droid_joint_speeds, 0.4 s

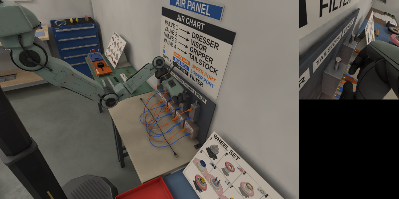R joints 22 36 84 -38 -100 83, 659 -366 229, 29 -12 -95, -39 -92 0, 9, tips 22 37 129, 24 76 131, 8 53 88, -13 49 78. Torso joints 744. Base. Camera -123 -789 889, 61 52 -60, 65 -76 1

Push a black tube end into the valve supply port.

[-0.01, -0.12, 0.36, 0.02, -0.13, -0.23, 0.92, 0.000, 0.000, 0.000, 0.000, 0.000, 0.000, 0.000, 0.000, 0.000, 0.000, -0.001, 0.003, 0.000, 0.000, 0.000, 0.000]
